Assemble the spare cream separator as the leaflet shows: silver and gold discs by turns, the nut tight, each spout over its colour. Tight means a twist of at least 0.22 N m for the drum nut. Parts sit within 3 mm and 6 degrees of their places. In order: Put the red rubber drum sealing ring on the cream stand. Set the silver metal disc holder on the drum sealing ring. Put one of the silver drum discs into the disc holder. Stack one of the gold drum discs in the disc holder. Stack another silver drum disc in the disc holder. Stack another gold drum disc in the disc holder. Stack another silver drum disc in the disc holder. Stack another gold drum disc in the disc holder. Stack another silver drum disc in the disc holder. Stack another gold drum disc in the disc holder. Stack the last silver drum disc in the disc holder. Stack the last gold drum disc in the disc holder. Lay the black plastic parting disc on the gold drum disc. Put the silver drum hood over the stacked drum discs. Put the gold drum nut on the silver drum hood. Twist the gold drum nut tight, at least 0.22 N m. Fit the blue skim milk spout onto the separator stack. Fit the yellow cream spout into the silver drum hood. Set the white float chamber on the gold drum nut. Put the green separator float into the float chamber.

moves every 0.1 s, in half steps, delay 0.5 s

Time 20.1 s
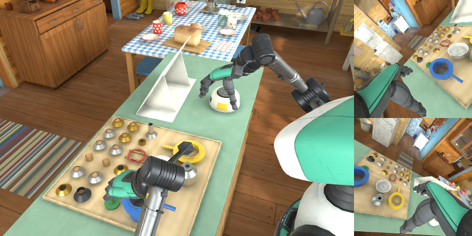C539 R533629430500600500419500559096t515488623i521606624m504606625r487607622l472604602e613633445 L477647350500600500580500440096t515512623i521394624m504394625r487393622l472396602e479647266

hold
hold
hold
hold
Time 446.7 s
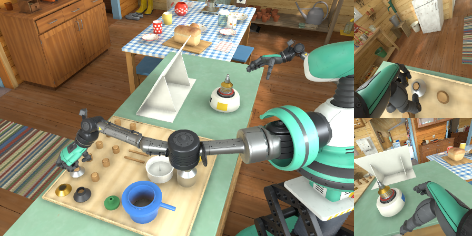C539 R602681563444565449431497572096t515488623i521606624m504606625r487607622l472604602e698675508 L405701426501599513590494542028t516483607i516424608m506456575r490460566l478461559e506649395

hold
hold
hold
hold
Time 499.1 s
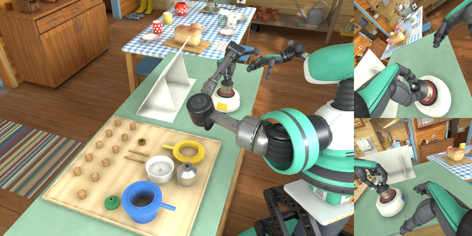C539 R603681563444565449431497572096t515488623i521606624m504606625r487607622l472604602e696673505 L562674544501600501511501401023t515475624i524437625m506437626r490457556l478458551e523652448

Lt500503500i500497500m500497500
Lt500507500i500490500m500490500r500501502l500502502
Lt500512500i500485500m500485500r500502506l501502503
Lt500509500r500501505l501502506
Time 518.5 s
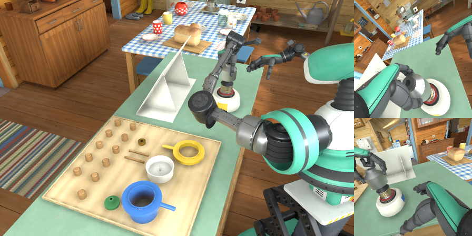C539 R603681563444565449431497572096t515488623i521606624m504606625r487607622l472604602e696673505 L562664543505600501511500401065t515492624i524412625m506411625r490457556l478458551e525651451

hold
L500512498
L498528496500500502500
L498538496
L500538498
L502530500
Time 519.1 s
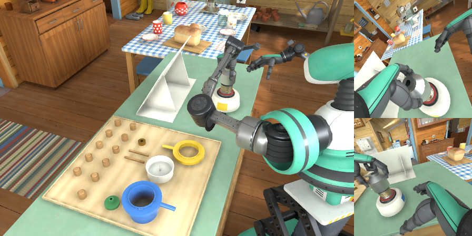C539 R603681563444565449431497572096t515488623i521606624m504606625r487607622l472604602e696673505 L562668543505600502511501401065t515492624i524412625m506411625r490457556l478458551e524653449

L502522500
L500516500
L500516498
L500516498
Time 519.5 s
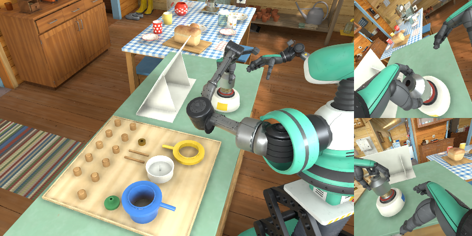C539 R603681563444565449431497572096t515488623i521606624m504606625r487607622l472604602e696673505 L562673543504600502511501401065t515492624i524412625m506411625r490457556l478458551e523656448

L500514498
L500508500
hold
hold
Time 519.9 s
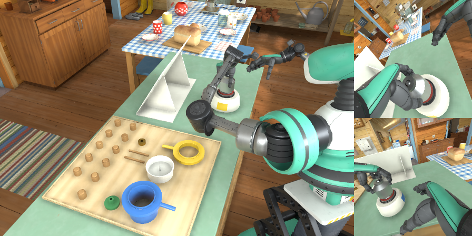C539 R603681563444565449431497572096t515488623i521606624m504606625r487607622l472604602e696673505 L562678543504600502511501401065t515492624i524412625m506411625r490457556l478458551e523658447

L500502500e496494498
L500504500
hold
L500504500
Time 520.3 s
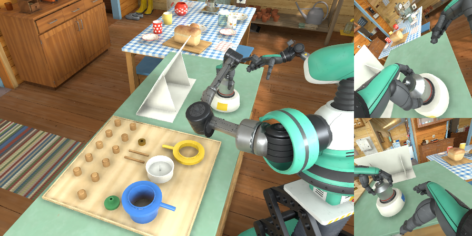C539 R603681563444565449431497572096t515488623i521606624m504606625r487607622l472604602e696673505 L562681543504600502511501401065t515492624i524412625m506411625r490457556l478458551e523660447

hold
hold
L500506500t501484499i499508500m500508499
Lt500501500i500501500m500501500
Li500499500m500499500
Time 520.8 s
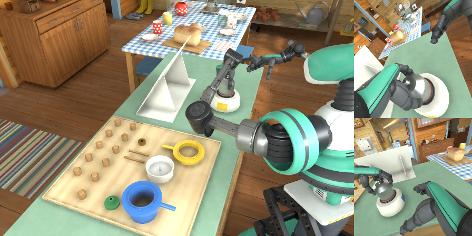C539 R603681563444565449431497572096t515488623i521606624m504606625r487607622l472604602e696674506 L562681543504600502511502401065t515492624i524412625m506411625r490457556l478458551e522659447

Lt500501500i500498500m500498500
Lt500501500i500498500m500498500
Lt500502500i500497500m500497500
Lt500510500i500492500m500492500r500500503l500501503
Lt500513500i500489500m500488500r500501504
Lt500509500m500492500r500502507l501502506
Li499498500m500498500
Lr500500503l500500503
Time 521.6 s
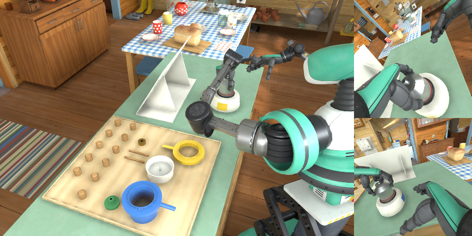C539 R603681563444565449431497572096t515488623i521606624m504606625r487607622l472604602e696674506 L562682543504600502511501401070t515495624i524410625m506409625r490457556l478458551e522659447

Lr500500502l500500502
R508494501 L500488500r500500502
R522484505 L500468500
R537474508 L500442500l501500501
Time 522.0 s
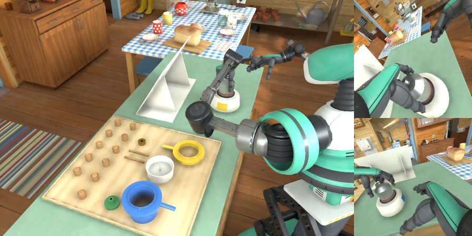C539 R603681563444565449431497572096t515488623i521606624m504606625r487607622l472604602e696674506 L562682543504600502511501401094t515507624i524398625m506398625r490458560l478460554e522659447

R549468509 L500420500r500501501
R555462512 L489426483
R555462512 L467456454
R553462513 L445488427500498500500
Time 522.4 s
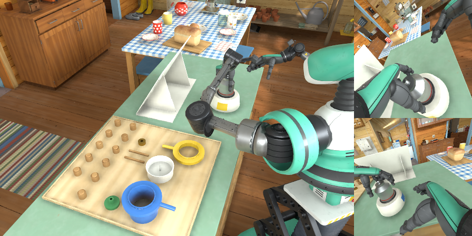C539 R604681563444565449431497572096t515488623i521606624m504606625r487607622l472604602e696673506 L562680543504600502511501401092t515507624i523400626m506400625r490459565l478461558e522659447

R553462511 L432512416
R549466509 L428524413498498500500e445510401
R539476507e504494500 L424528413e451504393
R522486507e494502500 L422528413
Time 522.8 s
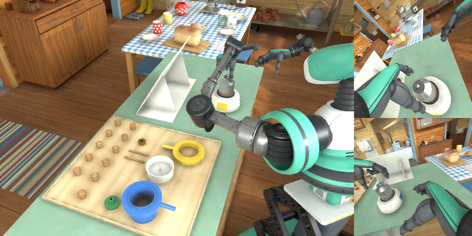C539 R614674566444565449431497572096t515488623i521606624m504606625r487607622l472604602e700671505 L560667541504600502511502401092t515507624i523400625m506400625r490460566l479461559e523654448

R508492501 L418528417498498500500
L417530419
L415528421
L413528426498498502500
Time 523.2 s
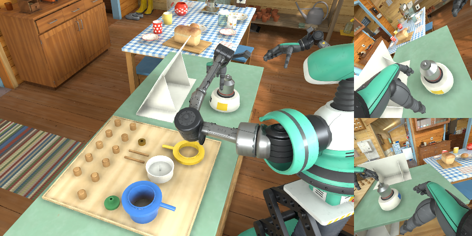C539 R624667568444565449431497572096t515488623i521606624m504606625r487607622l472604602e704667506 L546669524503600502513502401092t515507624i523400625m506400625r490460566l479461559e512655432

L411528428
L411526430
L407526432498498500500
R500500500 L406528436
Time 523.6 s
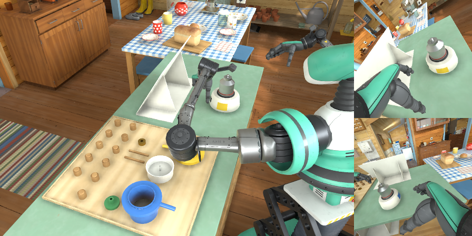C539 R626666568444565449431497572096t515488623i521606624m504606625r487607622l472604602e704667506 L530675508503600502514502401092t515507624i523400625m506400625r490460566l479461559e505655409

L404528438498498500500
L402528440
L400528444
L398530447498498502500
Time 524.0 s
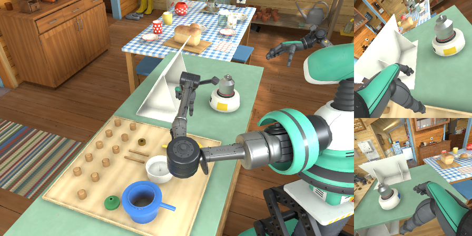C539 R626666568444565449431497572096t515488623i521606624m504606625r487607622l472604602e704667506 L511681493502600501514501401092t515507624i523400625m506400625r490460566l479461559e506648387

L396530449
L399528455500498502500
L403526458
L422528467498498502500
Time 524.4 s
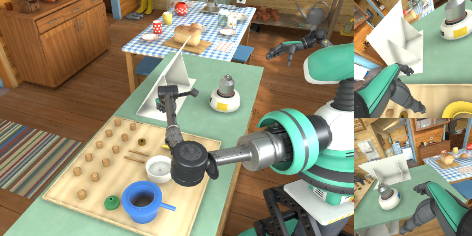C539 R626666568444565449431497572096t515488623i521606624m504606625r487607622l472604602e704667506 L491687481502600500515500401092t515507624i523400625m506400625r490460566l479461559e509641375

L449532479
L475526490
hold
hold
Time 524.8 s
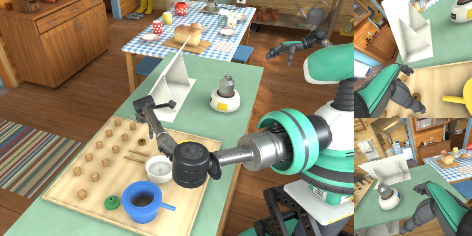C539 R626666568444565449431497572096t515488623i521606624m504606625r487607622l472604602e704667506 L472692472501600500516500401092t515507624i523400625m506400625r490460566l479461559e510639373

hold
hold
L506512504t500497500i500502500m500503500
L511524507t500492500i500508500m500508500
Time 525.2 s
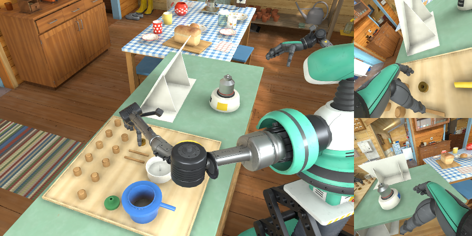C539 R626666568444565449431497572096t515488623i521606624m504606625r487607622l472604602e704667506 L460698468501600500517499402092t515507624i523400625m506400625r490460566l479461559e509642375

L513536509t500489500i500511500m500512500
L511536507t500489500i500511500m500512500
L506532504t500489500i500511500m500512500
L502524500t500489500i500511500m500511500
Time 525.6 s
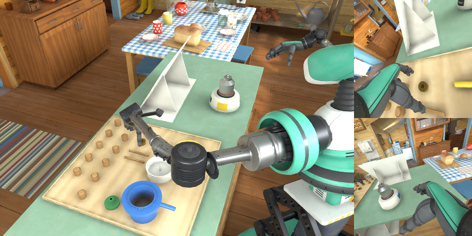C539 R626666568444565449431497572096t515488623i521606624m504606625r487607622l472604602e704667506 L460698468500600500517500402092t515507624i523400626m506400625r490460566l479461559e509641375

L502514498t500491500i500505500m500505500
Lt500497500i500504500m500504500
L500500500t500498500i500503500
Li500502500
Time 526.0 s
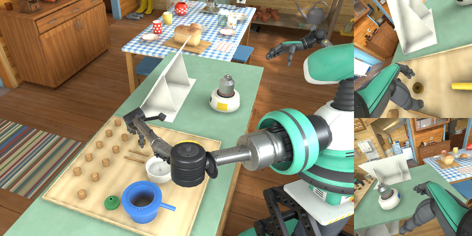C539 R626666568444565449431497572096t515488623i521606624m504606625r487607622l472604602e704667506 L462705469500600499517499402067t515494625i523412626m506413625r490460566l479461559e509642376

Li500502500m500502500
Lt500496500i500505500m500505500
Lt500495500m500505500
Lt500495500i500506500m500505500
Lt500495500i500506500m500505500
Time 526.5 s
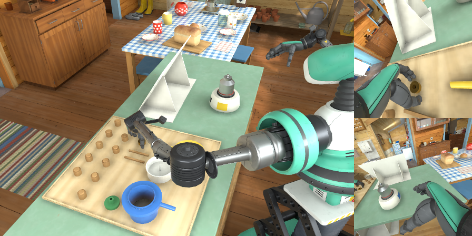C539 R626666568444565449431497572096t515488623i521606624m504606625r487607622l472604602e704667506 L462708469500600499517499402048t515485625i523422626m506422625r490460566l479461559e509643376

Lt500495500i500506500m500505500
Lt499495500i500506500m500505500
Lt499495500i500506500m500505500
Lt500500499i500501500m500505500
Lt500495499i500504499m500502499
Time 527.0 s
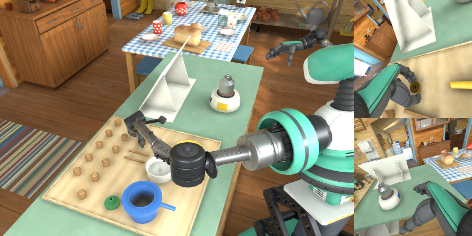C539 R626666568444565449431497572096t515488623i521606624m504606625r487607622l472604602e704667506 L462708469500600499517499402038t515481625i523427626m506427625r490460566l479461559e508643376

Lt501486497i499507498m500504498r500499498l500500499
Lt502477494i499511497m500507496r500500497l500500497
Lt502475493i499512496m500509496
L500496500m500510496r500500497
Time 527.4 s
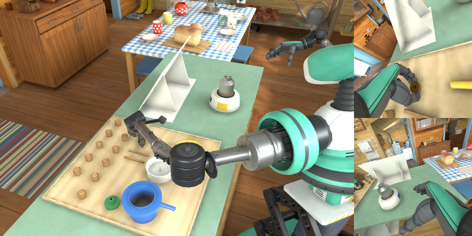C539 R626666568444565449431497572096t515488623i521606624m504606625r487607622l472604602e704667506 L462708469500600500517499402029t515477625i524433626m506433626r490460566l479461559e508643376

L500490500i498513496r500500497l501499498
L500482500l501499498
L502470500t503477493r500500497l500499498
L502462500
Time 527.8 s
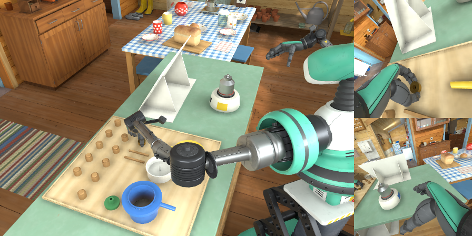C539 R626666568444565449431497572096t515488623i521606624m504606625r487607622l472604602e704667506 L462708469500600500517499402027t515476625i524434626m506434625r490460564l479460558e508643376

L500464500r500499497l500500498
L498474500
L500486500l500499498
Lr499499498
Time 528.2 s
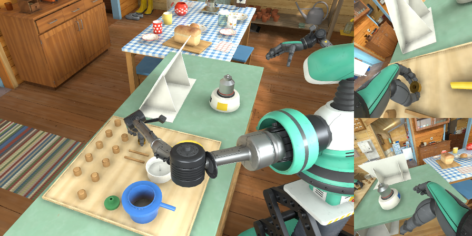C539 R626666568444565449431497572096t515488623i521606624m504606625r487607622l472604602e704667506 L462707469500600499517499402026t515475624i525435625m507434625r490460561l479460555e509643376

hold
L500498498
L502496500t503477493r500498499l500500499
L514490505500502500500
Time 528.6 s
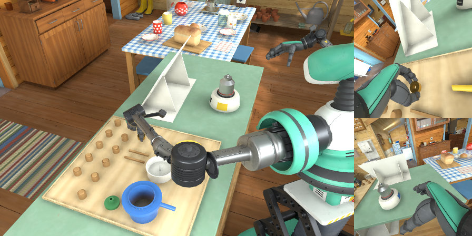C539 R626666568444565449431497572096t515488623i521606624m504606625r487607622l472604602e704667506 L463700469500600500517499402026t515475624i525435626m507434625r491459558l479459553e509642375

L533482512500504500500
L558474522500508500500e503500490
L580470533500512498500
L595468540500514498500
L597468544500514498500
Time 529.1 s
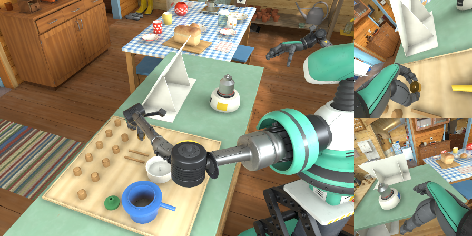C539 R626666568444565449431497572096t515488623i521606624m504606625r487607622l472604602e704667506 L463699469500600499517499402026t515475624i525435626m507434625r490458556l478458551e509641375

L597466548500514500500
L595466550500514500500
L594466552500514498500
L594466554500516498500
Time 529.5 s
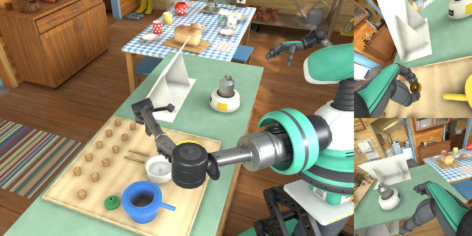C539 R626666568444565449431497572096t515488623i521606624m504606625r487607622l472604602e704667506 L473695473500600500512500401026t515475624i525434626m507434625r490457555l478458551e509641374

L592466558500516500500
L588466560500514500500
L586466562500514498500
L586468564500514498500
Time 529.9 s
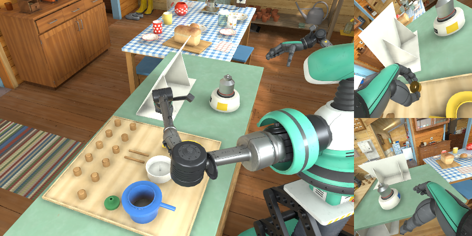C539 R626666568444565449431497572096t515488623i521606624m504606625r487607622l472604602e704667506 L493688483500600499502499400026t515475624i525434626m507434625r490457555l478458551e508642377

L585468569500514500500e498522596
L583466571500516500500t504477493i497513496
L581466573500516500500
L579468573500514500500
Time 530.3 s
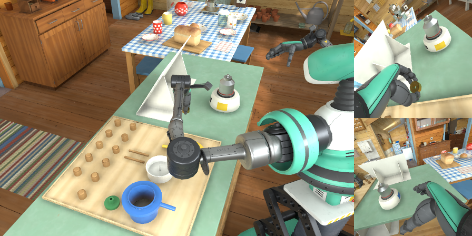C539 R626666568444565449431497572096t515488623i521606624m504606625r487607622l472604602e704667506 L512681494501600499492499400026t515475624i525434626m507434625r490457555l478458551e505649388

L577468575500514500500
L575466577500514500500
L574466581500514500500
L570468582502514500500t501477493
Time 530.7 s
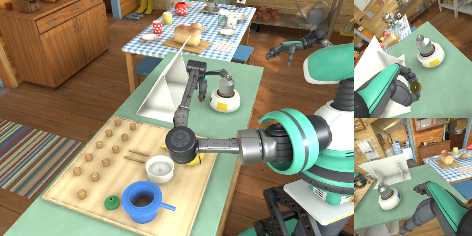C539 R626666568444565449431497572096t515488623i521606624m504606625r487607622l472604602e704667506 L528676506501600498483498402026t515475624i525434626m507434625r490457555l478458551e505654408

L565470580502514500500e554472585
L557474572502512500500
L540490554502508500500
L522510531502504500500
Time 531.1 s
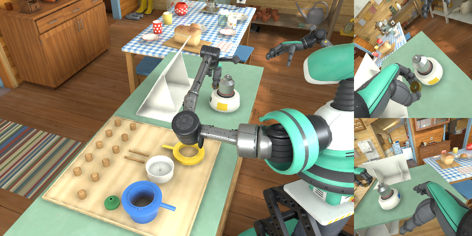C539 R626666568444565449431497572096t515488623i521606624m504606625r487607622l472604602e704667506 L546668523501600497471497404026t518475624i524434626m507435625r490457555l478458551e511655430

L507512514t500477493
hold
hold
hold
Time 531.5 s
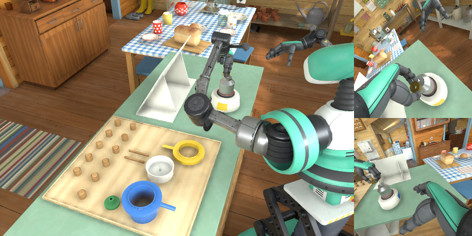C539 R626666568444565449431497572096t515488623i521606624m504606625r487607622l472604602e704667506 L560662540501600497462497408026t517475624i524434626m507435625r490457555l478458551e523650448

hold
hold
hold
L500498498
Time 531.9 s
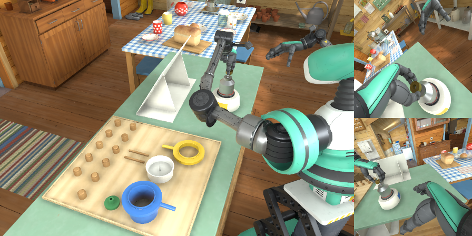C539 R626666568444565449431497572096t515488623i521606624m504606625r487607622l472604602e704667506 L563664544501600497460498408026t517475624i524434626m507435625r490457555l478458551e526650452

hold
L500498496
hold
Lt500477493
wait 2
L496500500498500496500
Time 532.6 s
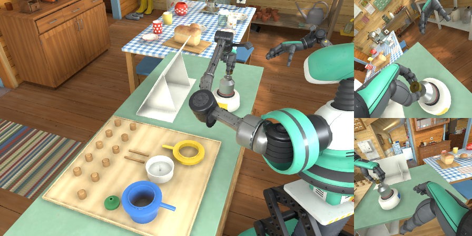C539 R626666568444565449431497572096t515488623i521606624m504606625r487607622l472604602e704667506 L563664544501600497460498408026t516475624i524434626m506435625r490457555l478458551e526650451

L494502500498500494500
L494508500500500494500
L498514500
L500516498
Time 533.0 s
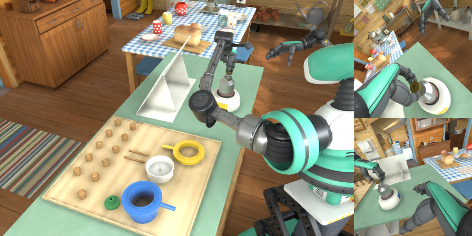C539 R626666568444565449431497572096t515488623i521606624m504606625r487607622l472604602e704667506 L563664543501600497460498408026t516475624i524434626m506435625r490457555l478458551e525650451

L502514498
hold
hold
hold
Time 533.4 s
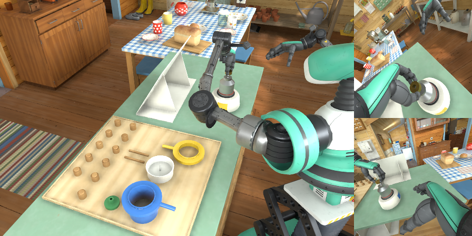C539 R626666568444565449431497572096t515488623i521606624m504606625r487607622l472604602e704667506 L562664544504600496460498408026t515475624i524434626m506434625r490457555l478458551e525651451

L500500498498516500500
L500502500498532500500
L500502500500540500500
L498500498500540498500
